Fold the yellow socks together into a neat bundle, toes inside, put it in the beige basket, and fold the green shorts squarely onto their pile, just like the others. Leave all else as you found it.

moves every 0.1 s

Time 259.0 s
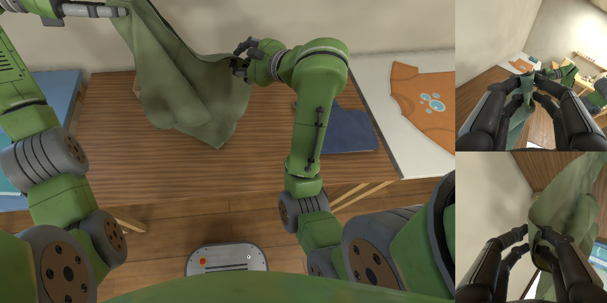C562 R508597364455553572457558431000t519491648i518507647m482506648r482492647e543629279 L449559360596517520525459412000t518507648i518493647m482493648r482509648e420591290 E495562

R512484489504500487500 L498513487510500504500
R512484490504499487500 L498514487510500503500
R511484490503499487500 L498515487509500503500
R511483490503500487500 L498516487509500504500
R510483489504500487500i500459470 L498517486510500504500
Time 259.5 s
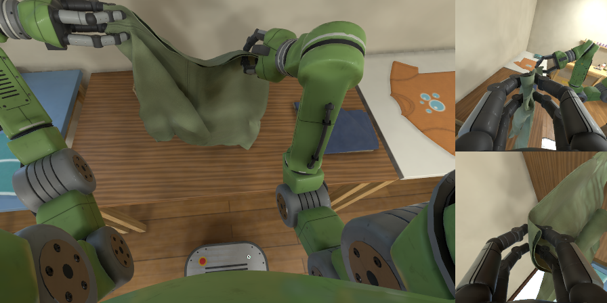C562 R515588359469557576475572436000t519491648i518507647m482506648r482492647e541623281 L447568354595520525529479406000t518507648i518493647m482493648r482509648e422599284 E495562

R509483489504500487500 L499517486510500503500
R509484490504500488500 L499516487509500503500
R508486491503500489500 L499515488508500503500
R506488492503500491500 L500513490507500502500
R504490494502499493500 L501509492505500502500
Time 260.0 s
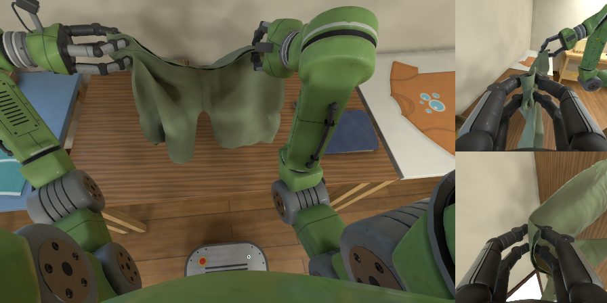C562 R519581355481557580492580441000t519491648i518507647m482506648r482492647e538618282 L446577348594520529530496405000t518507648i518493647m482493648r482509648e424607277 E495562

R503493495501499495500 L501506494503500501500
L501503496502500501500
R501498498
R501499499501500500500
hold
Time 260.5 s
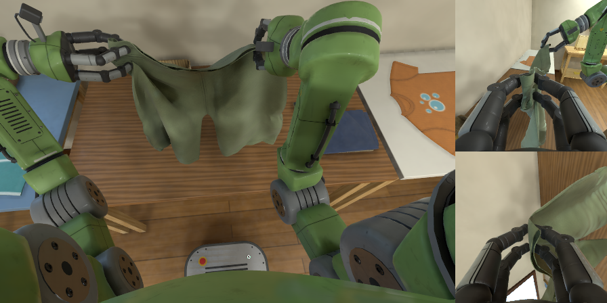C562 R520579354483557580496581441000t519491648i518507647m482506648r482492647e537617282 L446579346593521530531500405000t518507648i518493647m482493648r482509648e425608275 E495562

hold
hold
hold
hold
hold
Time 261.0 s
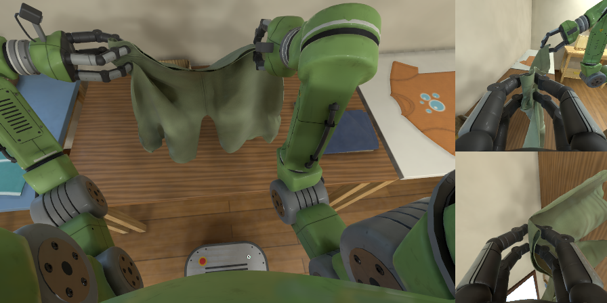C562 R520579354483557580496581442000t519491648i518507647m482506648r482492647e537617282 L446579346593521530530500405000t518507648i518493647m482493648r482509648e425608275 E495562

hold
hold
hold
hold
hold
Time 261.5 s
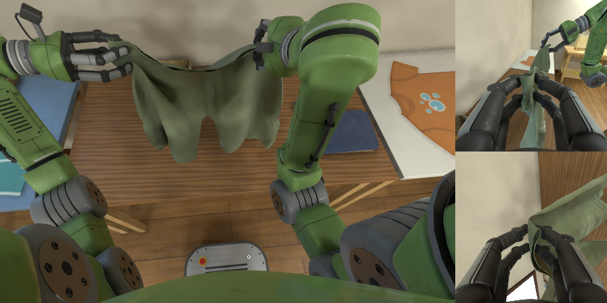C562 R520579354483557580496581442000t519491648i518507647m482506648r482492647e537617282 L446579346593521530530500405000t518507648i518493647m482493648r482509648e425608275 E495562

hold
hold
hold
hold
hold
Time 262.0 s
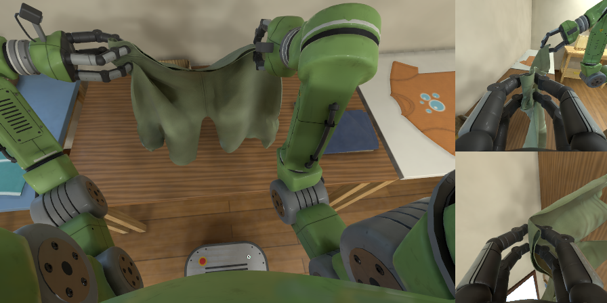C562 R520579354483557580496581442000t519491648i518507647m482506648r482492647e537617282 L446579346593521530530500405000t518507648i518493647m482493648r482509648e425608275 E495562

hold
hold
hold
hold
hold
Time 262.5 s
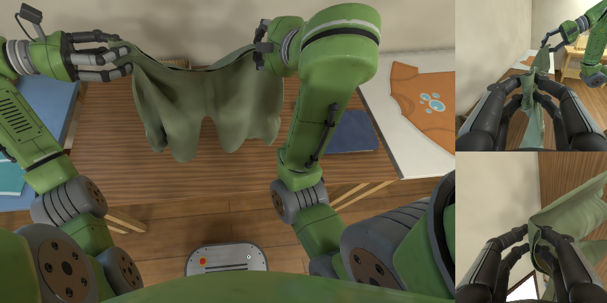C562 R520579354483557580496581442000t519491648i518507647m482506648r482492647e537617282 L446579346593521530530500405000t518507648i518493647m482493648r482509648e425608275 E495562

hold
hold
hold
hold
hold
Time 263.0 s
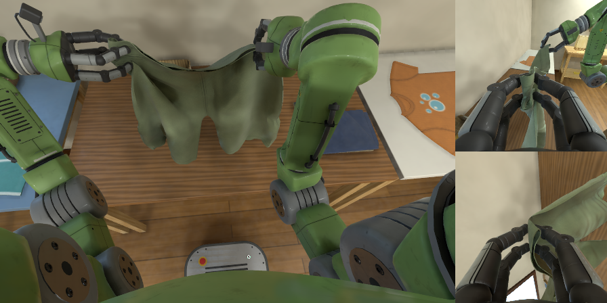C562 R520579354483557580496581442000t519491648i518507647m482506648r482492647e537617282 L446579346593521530531500405000t518507648i518493647m482493648r482509648e425608275 E495562

hold
hold
hold
hold
hold
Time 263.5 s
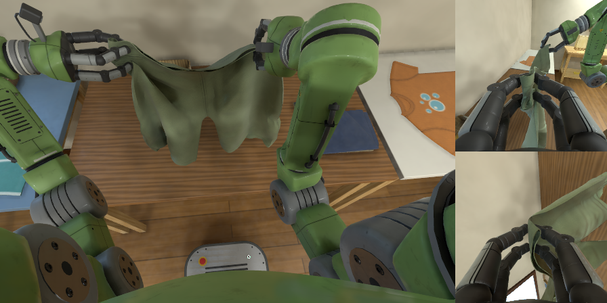C562 R520579354483557580496581442000t519491648i518507647m482506648r482492647e537617282 L446579346593521530530500405000t518507648i518493647m482493648r482509648e425608275 E495562

hold
hold
hold
hold
hold
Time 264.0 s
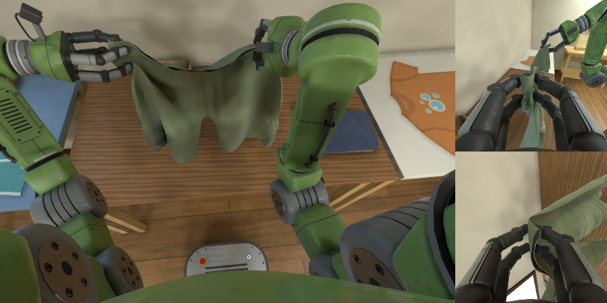C562 R520579354483557580496581442000t519491648i518507647m482506648r482492647e537617282 L446579346593521530530500405000t518507648i518493647m482493648r482509648e425608275 E495562

hold
hold
hold
hold
hold
